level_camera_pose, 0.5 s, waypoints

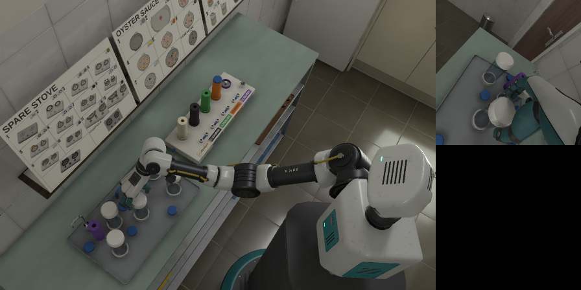R -183 1326 555, 0 100 0, -70 0 -71, 67, tips 15 6 125, 24 87 125, 7 87 125, -10 40 66, -22 39 59. Base. Camera 1485, 6 86 51, 100 -8 0
R454832389500600500430500429067t500500500i500500500m500500500r500500500l500500500 B500500500

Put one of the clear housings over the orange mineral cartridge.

R455834389500600500430500429067
